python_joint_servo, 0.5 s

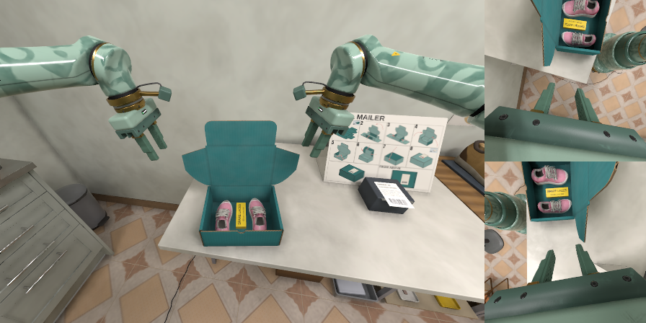R joints 113 36 -95 80 -106 109 -90, 547 -189 1133, 1 17 -99, 99 17 4, 40. L joints 125 41 -114 84 -90 96 -87, 536 227 1132, 2 -18 -98, -99 10 -4, 40. Torso joints 345. Base. Head 0 38. Camera 150 0 1395, 79 0 -61, 0 -100 0
right.servo_j([1.970, 0.631, -1.660, 1.398, -1.850, 1.896, -1.575])
right.gripper.move(0.040)
left.servo_j([2.188, 0.708, -1.994, 1.474, -1.569, 1.678, -1.517])
left.gripper.move(0.040)
torso.move(0.345)
base.move(0.000, 0.000, 0.000)
head.move(-0.002, 0.662)

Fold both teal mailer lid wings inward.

right.servo_j([1.857, 0.512, -1.657, 1.221, -1.875, 1.796, -1.442])
left.servo_j([2.060, 0.508, -1.963, 1.225, -1.547, 1.637, -1.427])
head.move(0.000, 0.664)
